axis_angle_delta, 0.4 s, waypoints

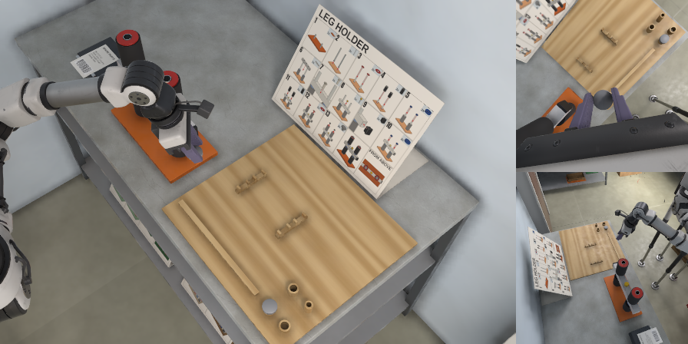R 705 37 1050, 27 -21 -94, -62 -79 0, 33. Camera 324 -583 2039, 37 41 -83, 74 -67 0

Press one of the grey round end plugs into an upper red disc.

position: 3.1 14.5 5.6; rotation: 0.04 0.04 1.00 3.9; gripper: 2.3
